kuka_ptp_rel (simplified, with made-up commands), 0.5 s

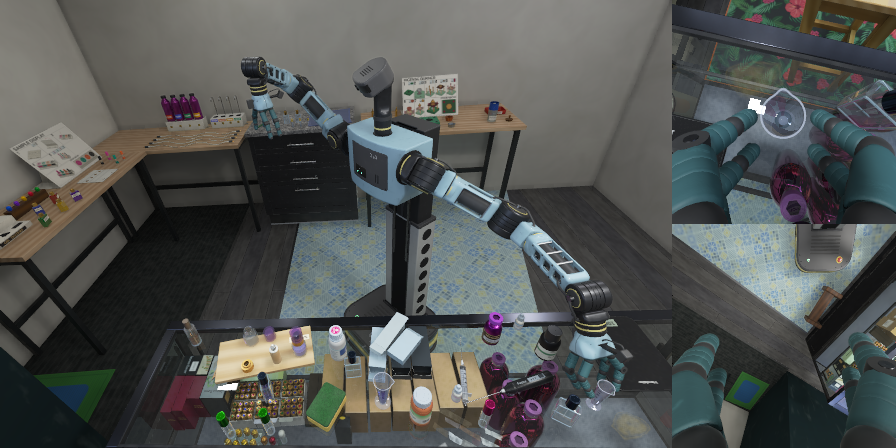R joints 169 56 -131 97 -48 115 125, 352 -316 1337, 0 0 -100, 0 100 0, 112, tips 19 -66 131, 19 66 131, -19 66 131, -19 -66 131. L joints 129 127 -108 62 -119 62 -85, 136 851 957, 20 45 -87, 91 -41 0, 46, tips 19 31 131, 19 -31 131, -19 -31 131, -19 31 131. Torso joints 760. Base. Camera 824 882 1786, -42 -69 -59, -82 57 -8

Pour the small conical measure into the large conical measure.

L: GRIP(28.6)
L: SET_thumb({thumb_x 0.0, thumb_y -9.0, thumb_z 0.0})
L: SET_index({index_x 0.0, index_y 9.9, index_z -0.2})
L: SET_middle({middle_x 0.0, middle_y 9.9, middle_z -0.2})
L: SET_ring({ring_x 0.0, ring_y -9.9, ring_z -0.2})
